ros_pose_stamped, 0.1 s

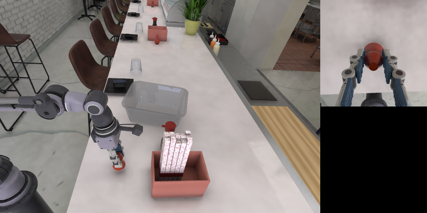R 299 -324 1141, 11 -12 -99, -75 -66 -1, 30. Camera 100 -630 1670, 61 47 -64, 66 -75 8
pose: {position: {x: 0.2993, y: -0.3242, z: 1.1414}, orientation: {x: 0.907, y: -0.412, z: 0.076, w: 0.032}}
gripper: {position: 0.0298}

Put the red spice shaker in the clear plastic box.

pose: {position: {x: 0.3256, y: -0.3046, z: 1.1674}, orientation: {x: 0.908, y: -0.408, z: 0.088, w: 0.032}}
gripper: {position: 0.0271}
